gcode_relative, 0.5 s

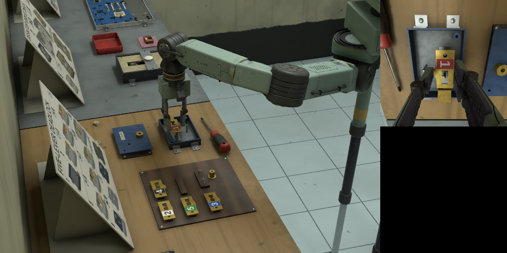R 744 -54 46, 0 0 -100, 100 9 0, 34. Base. Camera 982 1520 1063, -15 -82 -55, -98 18 -1

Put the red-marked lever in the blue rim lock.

G91 G1 X-0.1 Y0.1 Z-8.4 A0.0 B0.0 C0.0 S26.6
